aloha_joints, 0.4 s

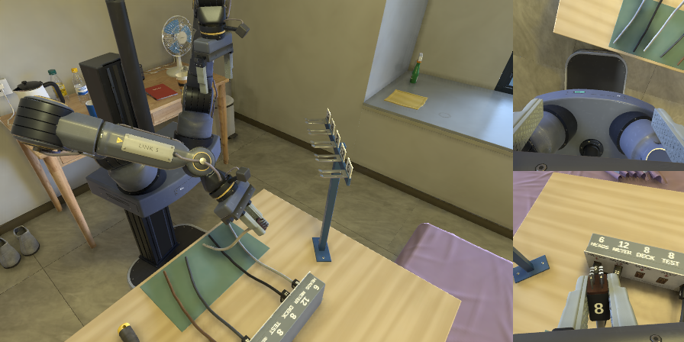R joints 43 32 56 111 -93 32 59, 573 -217 264, 70 11 -71, 15 -99 0, 17. L joints -52 17 1 74 -13 105 52, 309 2 512, 0 0 -100, 0 -100 0, 110. Torso joints 554. Base. Camera 827 -690 858, -39 69 -61, 87 49 0
[-0.909, 0.294, 0.020, 1.298, -0.219, 1.830, 0.903, 1.00, 0.751, 0.563, 0.972, 1.929, -1.629, 0.555, 1.022, 0.16, 0.554, 0.000, 0.000, 0.000]

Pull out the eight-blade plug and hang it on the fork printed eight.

[-0.909, 0.294, 0.020, 1.295, -0.220, 1.831, 0.902, 1.00, 0.896, 0.485, 1.172, 2.072, -2.074, 0.425, 1.407, 0.00, 0.554, 0.000, 0.000, 0.000]
